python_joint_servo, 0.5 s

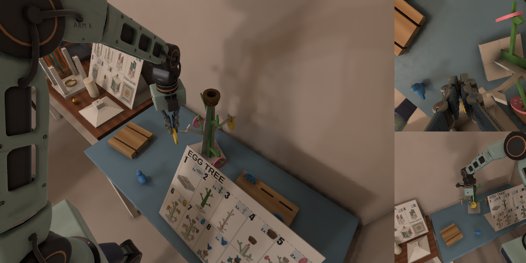R joints -26 27 -4 104 2 49 -46, 473 191 206, 1 0 -100, 92 -38 1, 5. Torso joints 410. Base. Camera 189 -236 780, 45 47 -76, 73 -68 1
arm.servo_j([-0.462, 0.471, -0.068, 1.817, 0.041, 0.847, -0.804])
arm.gripper.move(0.005)
torso.move(0.410)
base.move(0.000, 0.000, 0.000)

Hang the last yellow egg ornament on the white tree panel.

arm.servo_j([-0.450, 0.484, -0.072, 1.788, 0.030, 0.868, -0.822])
arm.gripper.move(0.000)
